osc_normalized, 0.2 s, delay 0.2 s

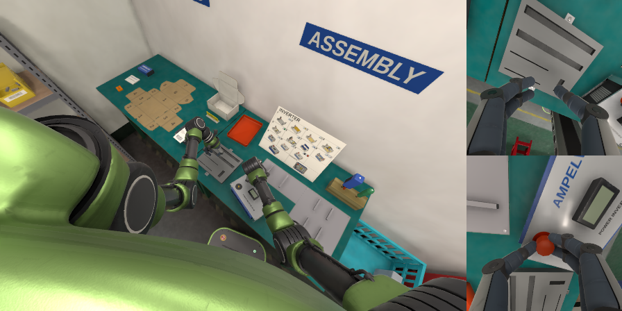R 477 60 86, -12 2 -99, -99 11 12, 16, tips 0 -18 144, 12 15 145, -12 16 145. L 517 307 149, 0 -1 -100, 5 -100 1, 30, tips 0 24 146, 12 -23 146, -12 -23 146. Base. Camera 96 25 1015, 45 17 -87, 36 -93 0

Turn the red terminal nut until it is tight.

[-0.004, 0.001, -0.001, 0.004, 0.003, -0.665, 0.98, 0.000, 0.000, 0.000, 0.000, 0.000, 0.000, 0.000, 0.000, 0.000, 0.000, 0.000, 0.000, 0.000, 0.000, 0.000, 0.52, 0.000, 0.000, 0.000, 0.000, 0.000, 0.000, 0.000, 0.000, 0.000, 0.000, 0.000, 0.000]
